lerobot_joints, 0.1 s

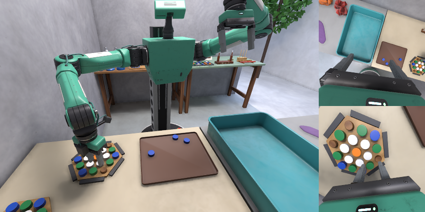R joints 96 62 -109 79 -85 77 -124, 630 -514 844, 0 0 -100, 64 77 0, 38. L joints 117 22 -81 87 93 -102 63, 620 58 1231, 39 1 -92, -4 -100 -3, 110. Torso joints 559. Base. Camera 1081 -391 1313, -83 26 -50, 30 95 -1
{"right_j1.pos": 96.2, "right_j2.pos": 62.0, "right_j3.pos": -108.9, "right_j4.pos": 79.3, "right_j5.pos": -84.5, "right_j6.pos": 77.2, "right_j7.pos": -124.1, "right_grip.pos": 35, "left_j1.pos": 116.8, "left_j2.pos": 21.7, "left_j3.pos": -80.6, "left_j4.pos": 86.5, "left_j5.pos": 92.8, "left_j6.pos": -101.6, "left_j7.pos": 62.9, "left_grip.pos": 100, "t1.pos": 558.9, "forward.pos": 0.0, "left.pos": 0.0, "turn_left.pos": 0.0}

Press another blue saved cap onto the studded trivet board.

{"right_j1.pos": 96.2, "right_j2.pos": 60.5, "right_j3.pos": -108.3, "right_j4.pos": 84.5, "right_j5.pos": -85.4, "right_j6.pos": 77.4, "right_j7.pos": -117.4, "right_grip.pos": 35, "left_j1.pos": 116.8, "left_j2.pos": 21.7, "left_j3.pos": -80.6, "left_j4.pos": 86.6, "left_j5.pos": 92.8, "left_j6.pos": -101.5, "left_j7.pos": 62.9, "left_grip.pos": 100, "t1.pos": 559.0, "forward.pos": -0.1, "left.pos": -0.1, "turn_left.pos": 0.0}
